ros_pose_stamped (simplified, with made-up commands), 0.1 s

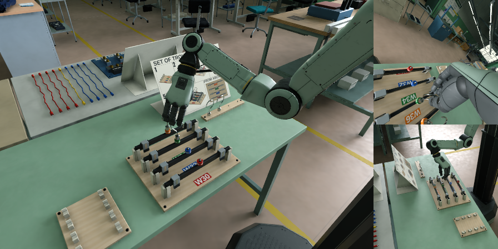R 565 91 195, 15 3 -99, -31 95 -2, 14, tips 19 40 149, 27 72 150, 5 73 150, -16 73 145. Base. Camera 177 621 709, 43 -64 -63, -82 -57 2
pose: {position: {x: 0.5655, y: 0.0910, z: 0.1950}, orientation: {x: -0.158, y: 0.984, z: 0.005, w: 0.078}}
gripper: {position: 0.0139}
thumb: {thumb_x: 0.0190, thumb_y: 0.0396, thumb_z: 0.1485}
index: {index_x: 0.0271, index_y: 0.0725, index_z: 0.1497}
middle: {middle_x: 0.0049, middle_y: 0.0727, middle_z: 0.1497}
ring: {ring_x: -0.0161, ring_y: 0.0734, ring_z: 0.1452}
base: {forward: 0.0000, left: 0.0000, turn_left: 0.000}

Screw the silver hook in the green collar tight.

pose: {position: {x: 0.5655, y: 0.0917, z: 0.1928}, orientation: {x: -0.127, y: 0.989, z: 0.006, w: 0.075}}
gripper: {position: 0.0143}
thumb: {thumb_x: 0.0190, thumb_y: 0.0393, thumb_z: 0.1486}
index: {index_x: 0.0271, index_y: 0.0727, index_z: 0.1498}
middle: {middle_x: 0.0049, middle_y: 0.0729, middle_z: 0.1498}
ring: {ring_x: -0.0160, ring_y: 0.0728, ring_z: 0.1455}
